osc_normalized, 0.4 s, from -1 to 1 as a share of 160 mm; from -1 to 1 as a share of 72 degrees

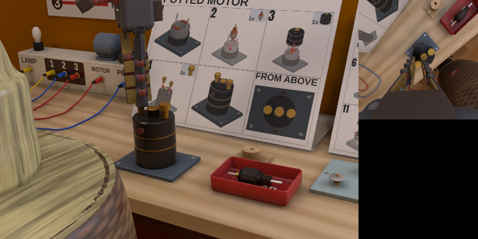R 435 66 133, 0 0 -100, -68 -74 0, 18. Camera -253 -459 411, 78 51 -36, 53 -85 -5

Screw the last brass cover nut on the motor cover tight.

[0.003, 0.000, 0.000, -0.003, -0.001, -0.712, 0.80]
